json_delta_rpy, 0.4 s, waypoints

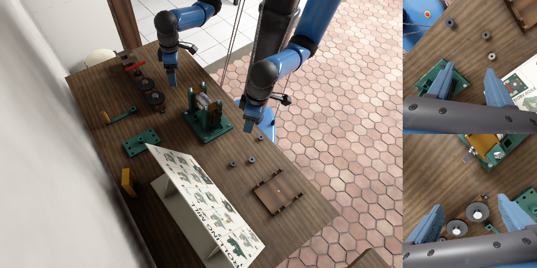R 426 -152 185, 0 1 -100, 78 62 1, 92. L 441 215 191, 1 0 -100, 94 34 0, 53. Base. Camera 909 389 880, -41 -34 -85, -62 78 -1

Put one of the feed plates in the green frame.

{"right": {"position": {"x": -5.2, "y": -154.3, "z": -22.6}, "rotation": {"roll": -0.2, "pitch": 0.0, "yaw": -25.7}}, "left": {"position": {"x": -0.1, "y": -0.3, "z": 0.1}, "rotation": {"roll": 0.1, "pitch": 0.0, "yaw": 0.0}}, "base": {"forward": 0.2, "left": 0.1, "turn_left": 0.0}}
